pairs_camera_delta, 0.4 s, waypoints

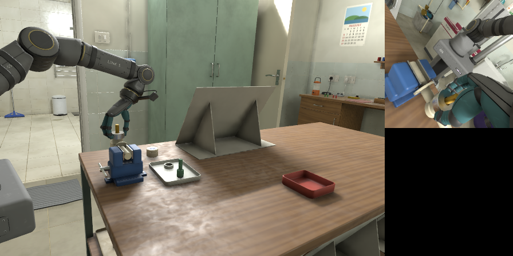R -242 19 823, -5 97 24, -70 14 -70, 37, tips 13 14 104, 19 64 106, 5 64 105. Base. Camera 350, 4 -97 -25

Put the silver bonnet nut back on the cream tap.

position x=+1 y=+1 z=+1 rotation rx=+0.3 ry=+0.2 rz=-0.3 grip=+6 thumb thumb_x=+0 thumb_y=-3 thumb_z=+0 index index_x=+0 index_y=+3 index_z=+0 middle middle_x=+0 middle_y=+3 middle_z=+0 | base forward=+0 left=+0 turn_left=+0.0
